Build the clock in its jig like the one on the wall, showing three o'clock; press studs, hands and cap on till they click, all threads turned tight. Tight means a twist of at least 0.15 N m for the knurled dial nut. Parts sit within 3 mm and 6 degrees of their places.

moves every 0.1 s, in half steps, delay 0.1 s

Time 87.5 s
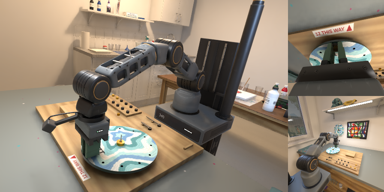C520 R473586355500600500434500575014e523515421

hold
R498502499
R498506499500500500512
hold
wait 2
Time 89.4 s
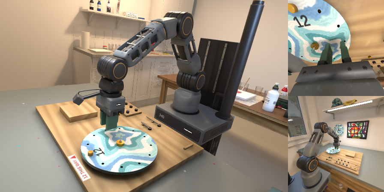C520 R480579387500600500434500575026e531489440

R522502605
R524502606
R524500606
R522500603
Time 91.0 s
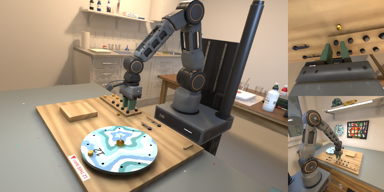C520 R492585439500600500433500574026e546474467

R494526498
R498520499
R500510500
hold
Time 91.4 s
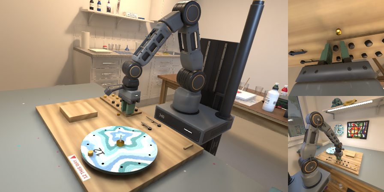C520 R491590439500600500434500575026e542475465

hold
R500500500500500500474
hold
hold
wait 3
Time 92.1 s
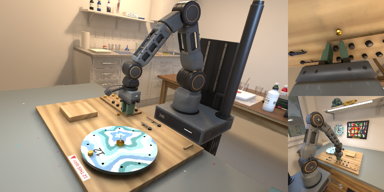C520 R491590439500600500434499575018e541476464

hold
hold
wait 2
R498470493
R495442480
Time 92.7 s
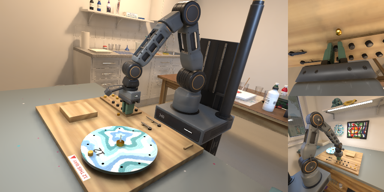C520 R491589439500600501434500575014e541476464

R484440450
R473456421
R466474400
R468486394
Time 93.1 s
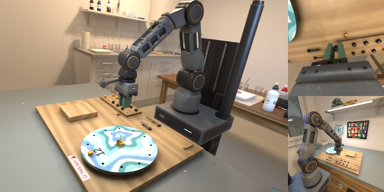C520 R487578426500600501434499575014e544475464

R466496394
R464500393
R466500394
R466500394
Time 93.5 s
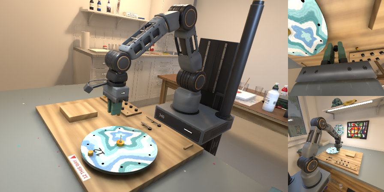C520 R479577403500600501434499575014e536481452

R464502393
R464502393
R467504398
R471510407
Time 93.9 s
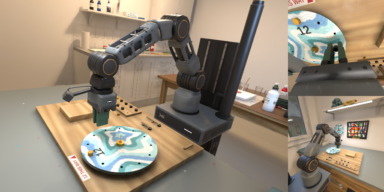C520 R472577380500600501434499575014e527492438

R475518429
R483520454
R491518479
R498516493
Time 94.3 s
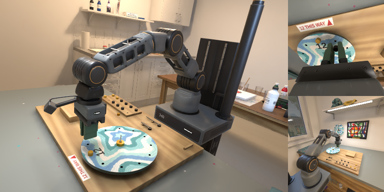C520 R467581367500600501434499575014e522506428

R500508500
hold
hold
hold
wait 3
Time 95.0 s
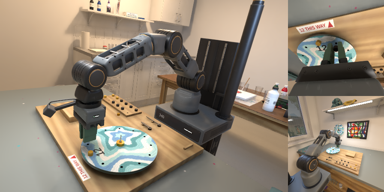C520 R467582367500600500434500575014e522507427

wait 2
R500510500
R499520502
R499522502
R500516500
R504508501
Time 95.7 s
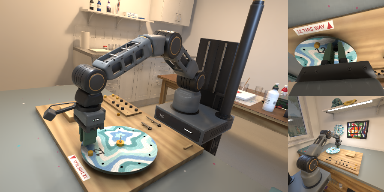C520 R467585367500600501434500575014e521508427

R506504500
R504508501
R504514501
R504516501
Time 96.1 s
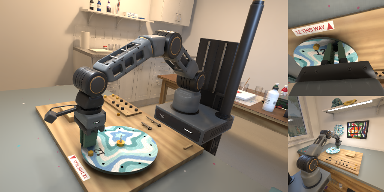C520 R468587367499600500434499575014e521508427

R504520501
hold
hold
R501510502
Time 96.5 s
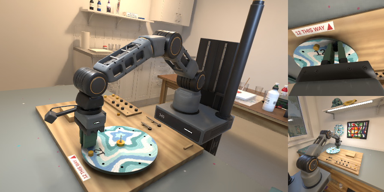C520 R467587367499600500434499575014e521508427

R499504502
R499496502
R499492502
R500490500
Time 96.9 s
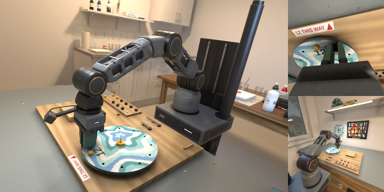C520 R467587367500600500434500575014e521508427

hold
hold
hold
hold
R498502501
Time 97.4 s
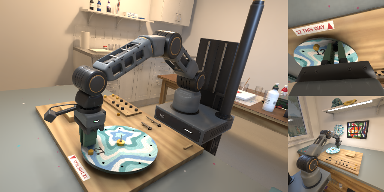C520 R467586367500600500434499575014e521508427

R498504501500500500512
R500504500
hold
hold
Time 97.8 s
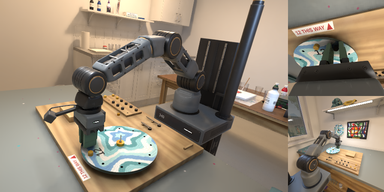C520 R467586367500600500434499575023e521508427

R500500500
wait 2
R505478514
R512460532
R525464560
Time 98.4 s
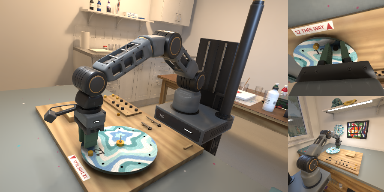C520 R468585368500600501434499575026e522507428

R535482586
R540492600
R541496602
R540500600501500498500
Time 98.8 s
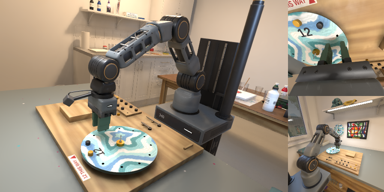C520 R474580384499600500434499575026e528491439

R542500600
R542500600
R542502600
R540502600
